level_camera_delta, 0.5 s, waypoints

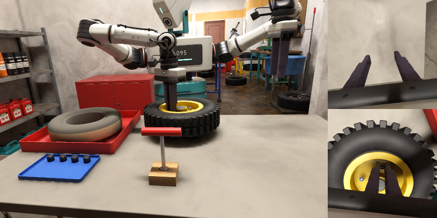R 15 249 784, 0 100 0, -64 1 77, 12. L 389 119 747, 0 100 0, 16 0 99, 62. Base. Camera 1197, -2 29 96, 100 6 0

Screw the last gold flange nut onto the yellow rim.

R500501500501632500496 L500500500500500500500 B500500500
